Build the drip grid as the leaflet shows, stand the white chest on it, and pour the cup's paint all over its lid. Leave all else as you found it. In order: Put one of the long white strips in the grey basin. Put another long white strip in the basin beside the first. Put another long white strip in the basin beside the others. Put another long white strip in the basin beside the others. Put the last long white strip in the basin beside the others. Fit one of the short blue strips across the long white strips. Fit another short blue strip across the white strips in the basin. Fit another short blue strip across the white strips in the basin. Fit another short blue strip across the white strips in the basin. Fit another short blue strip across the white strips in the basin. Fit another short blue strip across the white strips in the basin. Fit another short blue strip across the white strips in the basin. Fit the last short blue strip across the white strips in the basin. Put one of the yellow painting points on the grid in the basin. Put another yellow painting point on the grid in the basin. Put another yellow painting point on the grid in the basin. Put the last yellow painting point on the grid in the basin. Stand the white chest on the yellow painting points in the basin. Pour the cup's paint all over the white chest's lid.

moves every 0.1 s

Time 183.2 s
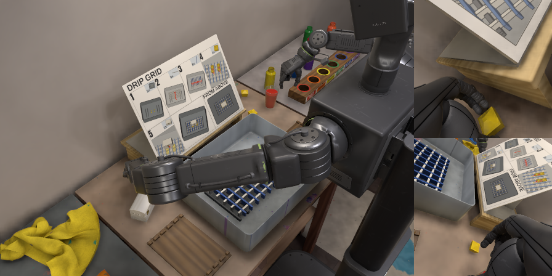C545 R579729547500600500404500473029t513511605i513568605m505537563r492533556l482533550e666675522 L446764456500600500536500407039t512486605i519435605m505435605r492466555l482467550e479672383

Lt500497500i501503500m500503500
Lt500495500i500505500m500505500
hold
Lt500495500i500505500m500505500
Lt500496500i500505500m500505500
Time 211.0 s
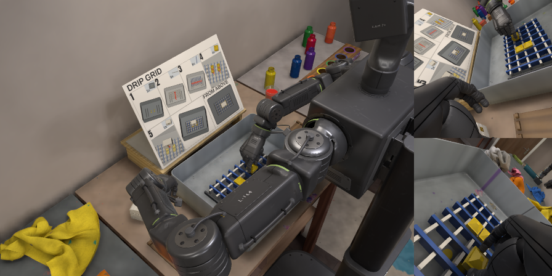C545 R540755467500600500439500421015t513520604i513558605m506538553r491536547l482535542e617699521 L474729412500600501475501403044t512489605i520433605m505433606r492466556l482467550e499656330

R501508500
R501508500500501500500
R501508500
R502507500
R502505500
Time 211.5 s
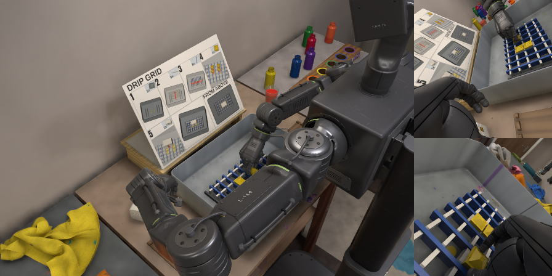C545 R540759467500600499438500422015t513520604i513558605m506538553r491536547l482535542e617700520 L474729412500600501475501403044t512489605i520433605m505433606r492466556l482467550e499656330

hold
R501500500
hold
hold
R501499500t501504499i501495499
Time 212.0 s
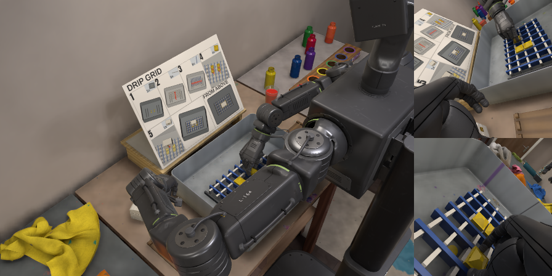C545 R540760467500600499438500422015t513520604i513557605m506538553r491536547l482535542e617700520 L474729412500600501475501403044t512489605i520433605m505433606r492466556l482467550e499656330

Rt499500500i500499500
R501498500t500499500i500501500
R501498500t500499500i500502500
R501497500t500498500i500503500
R501496500t500497500i500503500
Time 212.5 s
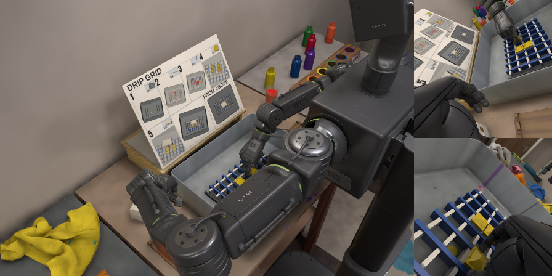C545 R540759467500600499438500422018t512518604i513560605m506538553r491536547l482535542e617700520 L474729412500600501475501403044t512489605i520433605m505433606r492466556l482467550e499656330

R501489500t500496500i500504500
R502481501t500498500m500499504r500500501l500500502
R501470504500503500500t500495500i500506500m500500505r500498505l501498503
R501463509499507500500m500500506r500499504l501498505
R500454518499513500500m500500505r500499506l500499503
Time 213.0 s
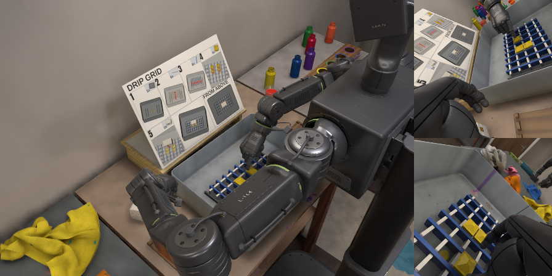C545 R540750468500600499435500424026t512513604i513566605m506537557r491534550l482533545e618697522 L474729412500600501475501403044t512489605i520433605m505433606r492466556l482467550e499656330

R500449527500517500500m500499504l500500502
R502454537500520500500m500499503r500499504l500500501
R505465544500521500500r500500502l500500501e525476514
R508480552500522500500l500500501e531478512
R511489558500523500500r500500501l500500501
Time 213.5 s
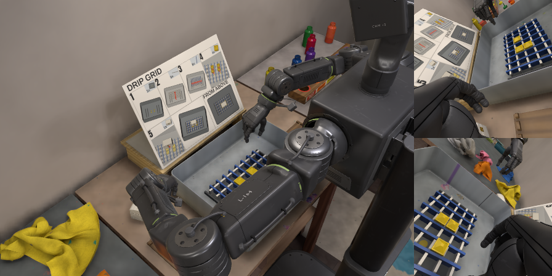C545 R541733484500600499417499445028t512511604i513568605m506536562r491534555l482533548e628688528 L474729412500600501475501403044t512489605i520433605m505433606r492466556l482467550e499656330

R513496562500523500500l501500501
R514498566500523500500l501500501
R514500567501523500500l501500501
R514500568501523500500l500500501
R513500567501523500500
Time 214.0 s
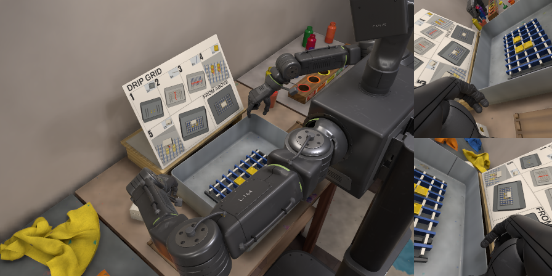C545 R546732509500600499404499473028t512511604i513568605m506536562r491534556l482533549e642681529 L474729412500600501475501403044t512489605i520433605m505433606r492466556l482467550e499656330

R510500566500523500500
R503499566501523500500
R495499565501523500500
R484499564501523500500
R476500562501523500500
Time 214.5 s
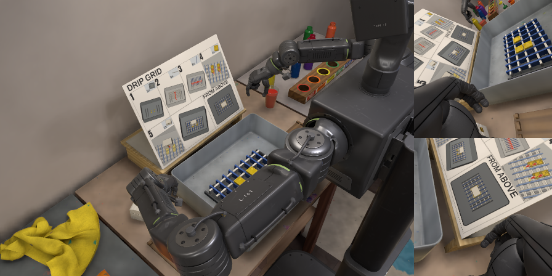C545 R547732540500600499401500510028t512511604i513568605m506536562r491534556l482533550e643679530 L474729412500600501475501403044t512489605i520433605m505433606r492466556l482467550e499656330

R471499561501523500500e462505504
R469499560501523500500e456502504
R470500558501523500500e453502502
R471504554501523500500
R475515547501523500500
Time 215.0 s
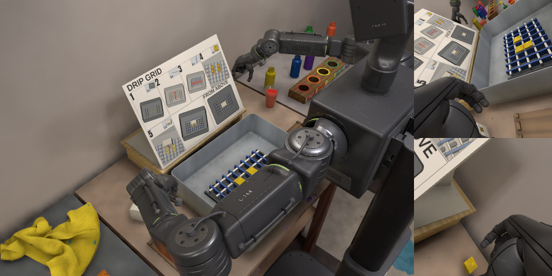C545 R535733566500600499410500543028t512511604i513568605m506536562r491534556l482533550e626681531 L474729412500600500475501403044t512489605i520433605m505433606r492466556l482467550e499656330

R478528540502523500500
R484542528502522500500
R489550518502520500500
R494547510501517500500
R497538505501513500500
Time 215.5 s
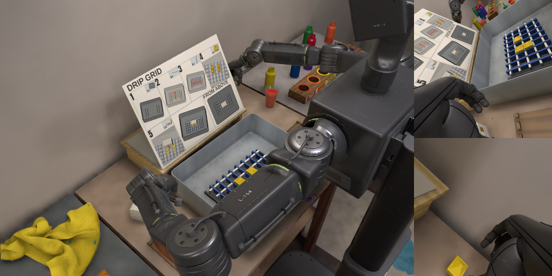C545 R528749579500600499427501569028t512511604i513568605m506536562r491534556l482533550e608687526 L474729412500600500475501403044t512489605i520433605m505433606r492466556l482467550e499656330

R498522502501508500500
R499511499
hold
hold
hold
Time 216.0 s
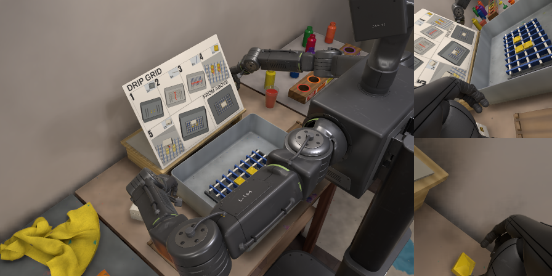C545 R527755580500600500432500574028t512511604i513568605m506536562r491534556l482533550e604689523 L474729412500600501475501403044t512489605i520433605m505433606r492466556l482467550e499656330

R501505500
R501510500t500502500i500498500
R501515500t500505500i500495500r500500499
R500516499t500502500i500498500
R501515499t500504500i500496500
